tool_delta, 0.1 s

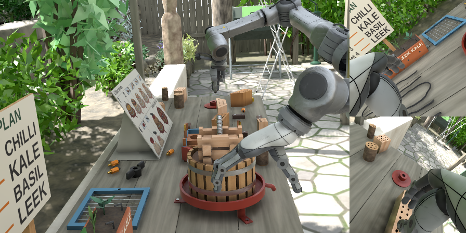R 151 456 1881, -6 100 0, 15 1 99, 29, tips 15 28 134, 25 74 135, 7 74 136, -11 43 71. L 138 399 782, -3 100 1, 99 3 -13, 104, tips 7 27 126, 25 -129 125, 7 -129 125, -12 -129 121. Base. Camera 602, -2 29 96, 100 7 0

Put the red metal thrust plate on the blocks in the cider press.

R508572511499498501501t500500500i500500501r500500500 L500500500500500500500t500499500m500500500r500499500 B500500500
